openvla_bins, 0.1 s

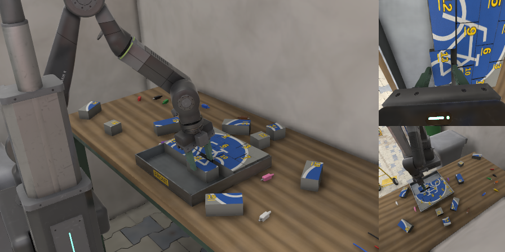R 36 106 1279, 22 83 51, 78 -47 42, 53. Camera 1555, -7 -90 -43

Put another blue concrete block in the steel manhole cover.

131 126 130 129 128 127 123
